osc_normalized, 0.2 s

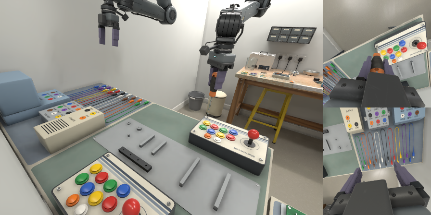R 275 -289 325, 17 0 -99, 0 -100 0, 94. L 167 237 208, 0 0 -100, 59 81 0, 33. Base. Camera 753 401 400, -71 -52 -48, -60 80 4

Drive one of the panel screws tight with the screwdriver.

[0.000, 0.000, 0.000, 0.000, 0.000, 0.000, -1.00, 0.002, -0.001, -0.001, 0.010, -0.004, -0.684, 0.50, 0.000, 0.000, 0.000]
